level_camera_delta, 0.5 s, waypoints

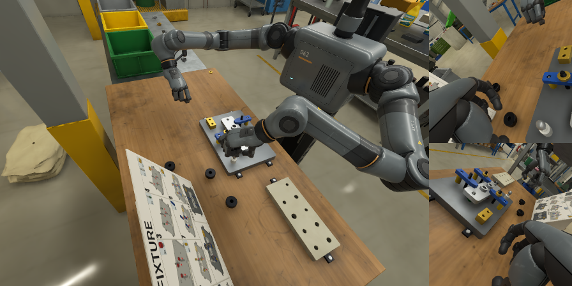R -109 534 694, 1 100 -1, 51 -1 -86, 20, tips 17 21 108, 26 71 109, 6 44 75, -13 40 66. L 102 490 374, -1 100 -1, 98 1 -19, 24, tips 17 -18 107, 26 -74 109, 6 -44 75, -13 -40 66. Base. Camera 626, 5 76 64, 100 -7 0

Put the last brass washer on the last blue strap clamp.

R471551526501492501501t500500500i500499500m500500500r500501499 L500500500500500500499t500500500i500500500m500500500r500500499 B500500500
